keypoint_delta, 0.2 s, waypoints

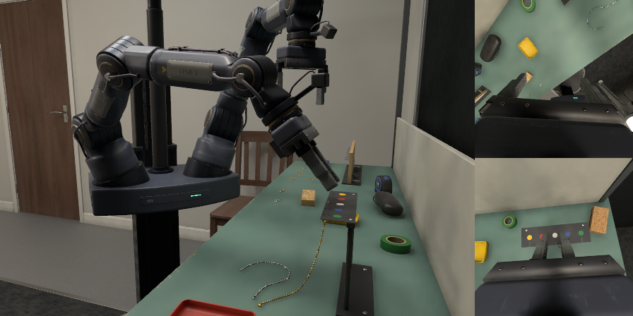R 157 138 570, 58 79 -22, -35 0 -94, 24. L 150 5 840, 0 100 0, -91 0 -42, 110. Camera 328, 0 17 99, 100 0 0

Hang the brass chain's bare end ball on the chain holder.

R500503499499501501499501501 L500500500500500500500500500
